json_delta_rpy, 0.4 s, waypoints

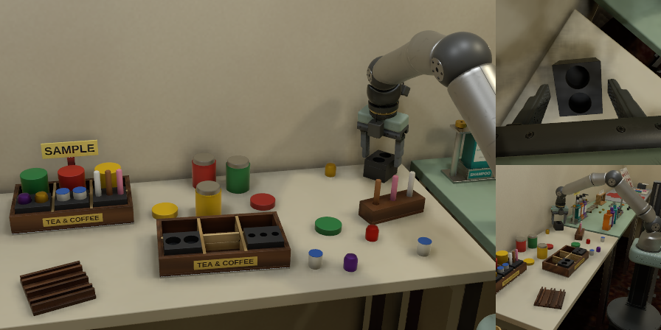R 79 -632 870, -12 -10 -99, -64 77 0, 75. Camera 745 754 1573, -21 -87 -44, -97 23 2

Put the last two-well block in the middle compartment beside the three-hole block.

{"arm": {"position": {"x": 0.2, "y": 0.0, "z": 0.8}, "rotation": {"roll": -0.1, "pitch": 0.0, "yaw": 0.0}, "grip": 0.44}}
